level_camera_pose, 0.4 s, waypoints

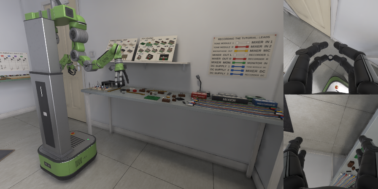R -144 165 1004, 18 98 -9, 23 5 97, 126, tips 18 -74 147, 18 74 147, -18 74 147, -18 -74 147. L -942 178 1832, -6 82 57, 100 1 9, 11, tips 19 14 147, 18 -14 147, -18 -14 147, -18 13 146. Base. Camera 1107, 1 24 97, 100 -2 0
R464541501518598491523505597126t500500500i500500500m500500500r500500500 L264544708494582557600501509011t500500500i500500500m500500500r500500500 B500500500

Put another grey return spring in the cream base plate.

L287545703506583556599500489012m500508498r500491497
